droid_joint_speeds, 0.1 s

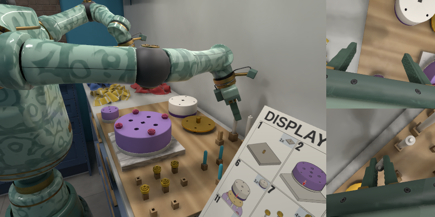R joints 91 11 -90 44 -139 87 -144, 704 -176 112, 36 -16 -92, -41 -91 0, 13. L joints 123 46 -115 127 -124 87 -119, 447 190 192, 34 3 -94, 9 -100 0, 91. Torso joints 340. Base. Camera 256 -721 431, 29 87 -40, 95 -32 -1

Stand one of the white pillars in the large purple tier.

[0.13, 0.04, -0.03, 0.09, 0.04, 0.13, -0.04, 1.00, 0.00, 0.00, 0.00, 0.00, 0.00, 0.00, 0.00, 0.17, 0.000, 0.000, 0.000, 0.00]
